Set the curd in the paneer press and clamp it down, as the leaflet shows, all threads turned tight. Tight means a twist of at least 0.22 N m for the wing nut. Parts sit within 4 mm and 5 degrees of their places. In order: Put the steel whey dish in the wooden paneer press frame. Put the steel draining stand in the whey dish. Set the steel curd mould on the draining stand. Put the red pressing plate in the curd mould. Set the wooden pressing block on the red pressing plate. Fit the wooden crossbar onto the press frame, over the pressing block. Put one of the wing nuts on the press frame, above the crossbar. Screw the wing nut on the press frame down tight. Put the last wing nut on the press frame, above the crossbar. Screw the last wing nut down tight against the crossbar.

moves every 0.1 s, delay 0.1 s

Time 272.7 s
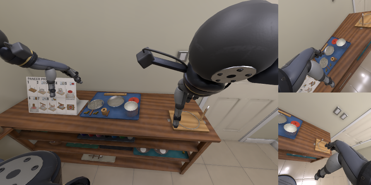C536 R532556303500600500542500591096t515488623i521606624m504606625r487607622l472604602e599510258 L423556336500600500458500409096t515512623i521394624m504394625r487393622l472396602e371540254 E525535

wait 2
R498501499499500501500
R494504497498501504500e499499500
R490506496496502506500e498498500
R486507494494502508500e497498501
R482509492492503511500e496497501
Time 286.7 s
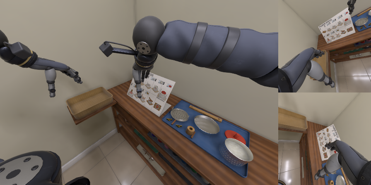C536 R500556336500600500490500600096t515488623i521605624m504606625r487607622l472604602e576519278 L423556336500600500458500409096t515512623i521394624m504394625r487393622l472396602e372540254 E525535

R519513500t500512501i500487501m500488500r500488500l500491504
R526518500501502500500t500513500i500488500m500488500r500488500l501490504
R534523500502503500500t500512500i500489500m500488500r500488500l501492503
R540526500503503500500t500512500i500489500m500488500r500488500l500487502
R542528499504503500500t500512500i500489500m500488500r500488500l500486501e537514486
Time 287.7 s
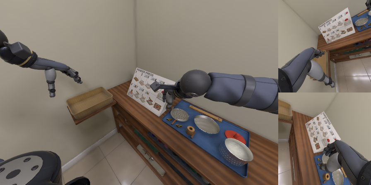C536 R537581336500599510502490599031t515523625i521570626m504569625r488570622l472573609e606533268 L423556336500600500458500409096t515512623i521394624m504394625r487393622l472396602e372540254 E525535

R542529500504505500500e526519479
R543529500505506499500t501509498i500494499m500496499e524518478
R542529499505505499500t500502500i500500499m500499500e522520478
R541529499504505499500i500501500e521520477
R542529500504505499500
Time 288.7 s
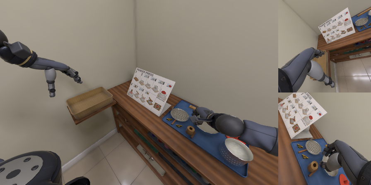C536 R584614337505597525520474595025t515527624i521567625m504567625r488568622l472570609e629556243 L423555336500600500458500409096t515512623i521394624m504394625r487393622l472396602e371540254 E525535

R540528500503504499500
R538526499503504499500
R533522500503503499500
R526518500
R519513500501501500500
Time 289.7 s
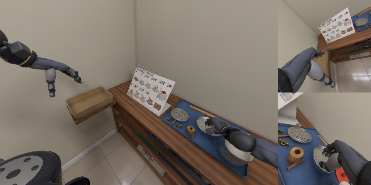C536 R609631337508595531526468591025t515527624i521567625m504567625r488568622l472570609e633567231 L423555336500600500458500409096t515512623i521394624m504394625r487393622l472396602e371540254 E525535

hold
R501505500
R502510501
R502517501e498506504
R502521501500500499500
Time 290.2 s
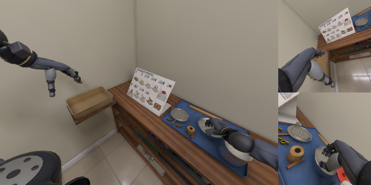C536 R610634337509595531526468591025t515527624i521567625m504567625r488568622l472570609e633568232 L423555336500600500458500409096t515512623i521394624m504394625r487393622l472396602e371540254 E525535

R501520500
R500517500
R500513500
R500510500
R500506500
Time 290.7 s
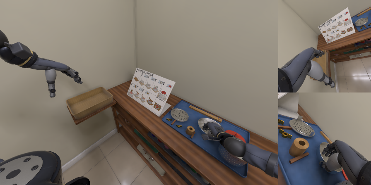C536 R610644337509595531526468591025t515527624i521567625m504567625r488568622l472570609e632573233 L423556336500600500458500409096t515512623i521394624m504394625r487393622l472396602e371540254 E525535

R500503500
hold
hold
hold
R500494500
R500488500500501500500
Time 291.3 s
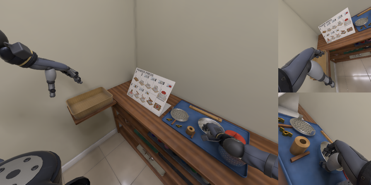C536 R610645337509595531526468591025t515527624i521567625m504567625r488568622l472570609e632574233 L423556336500600500458500409096t515512623i521394624m504394625r487393622l472396602e371540254 E525535

R500480500500505500500e502489500
R500477498500509500500e501490502
R499489494500514501500e499498504
R499504491500516501500e497507506
R499514494500513500500e495512509
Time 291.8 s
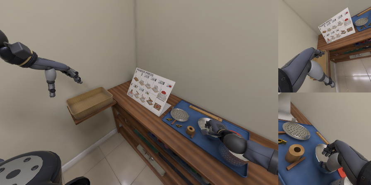C536 R610637336513595530538468587025t515527624i521567625m504567625r488568622l472570609e632571234 L423556336500600500458500409096t515512623i521394624m504394625r487393622l472396602e372540254 E525535

R500517499500507500500e495511509
R500515500500503500500e497507505
R500511500
R500507500
R500503500
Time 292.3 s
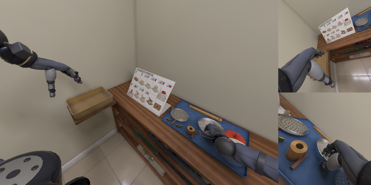C536 R610644335516595528549468581025t515527624i521567625m504567625r488568622l472570609e630576237 L423556336500600500458500409096t515512623i521394624m504394625r487393622l472396602e371540254 E525535

hold
R500500500
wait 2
Rt500505500i500495500m500495500r500495500l500495500
hold
Rt500505500i500494500m500495500r500495500l500495500
Rt500505500i500494500m500495500r500495500l500495500
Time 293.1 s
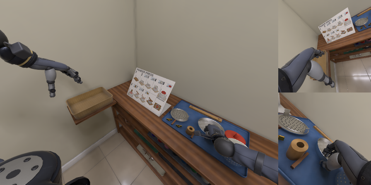C536 R610645335516595528549468581018t515530625i521563626m504563625r488564622l472566609e630576238 L423556336500600500458500409096t515512623i521394624m504394625r487393622l472396602e371540254 E525535

Rt500505500i500494500m500495500r500495500l500495500
Rt500505500i500494500m500495500r500495500l500495500
Rt500505500i500494500m500495500r500495500l500495500
Rt500505500i500499500m500495500r500495500l500495500
Rt499500500i500500499m500495500r500494500l501495500
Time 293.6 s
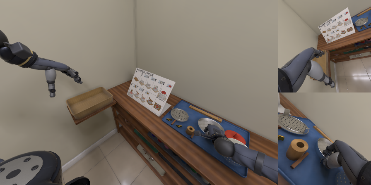C536 R610645335516595528549468581004t515537625i521556626m504556625r488557622l472559609e630576238 L423556336500600500458500409096t515512623i521394624m504394625r487393622l472396602e371540254 E525535

Rt500507497i500493498m500499499r500493500l501493500
Rt501519492i499486495m500497497
Rt503529486i498481492m500495496
Rt503531485i498480491
R500498500r501495497l501497499
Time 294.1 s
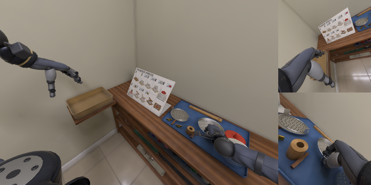C536 R610645335517595528549468581000t516540624i519554626m504551623r487549622l472552610e630576238 L423556336500600500458500409096t515512623i521394624m504394625r487393622l472396602e371540254 E525535

R500496500t502527487i502480491m501495498
R500492500i500479490
R500486499l499499499
R501479499
R501471498t498527486l499500500
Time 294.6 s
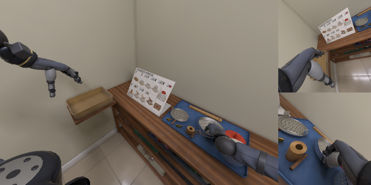C536 R610642334516595528549468581000t519542624i521555626m504550623r488548622l473549609e631575237 L423556335500600500458500409096t515512623i521394624m504394625r487393622l472396602e371540254 E525535

R502463496500501500500e505481493
R505459489500504500500t497526486l501500500e507479487
R509458480500508499500e507481483
R515463470500512499500e507485477
R520471463500515500500e506488474
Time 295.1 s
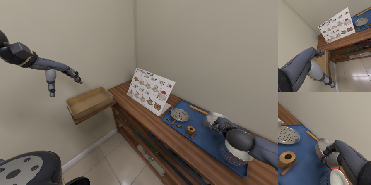C536 R613622329518595527554468578000t519542623i521555626m505550623r488548621l473550609e634565231 L423556335500600500458500409096t515512623i521394624m504394625r487393622l472396602e371540254 E525535

R523479459500517500500t496526487e506490471
R524484457500518500500
R524485458500518500500
R525486459500519499500
R527486459499519499500
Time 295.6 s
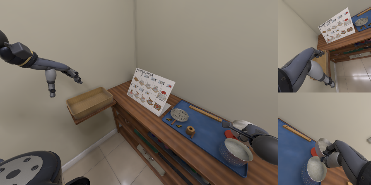C536 R625610307525595520575468558000t518542623i521555626m505550623r488548621l473550609e636561215 L423556336500600500458500409096t515512623i521394624m504394625r487393622l472396602e371540254 E525535

R528485458499518500500t495526487m500495497
R528485458500517500500
R528485458500515499500
R528486457500512499500
R527488456500509499500
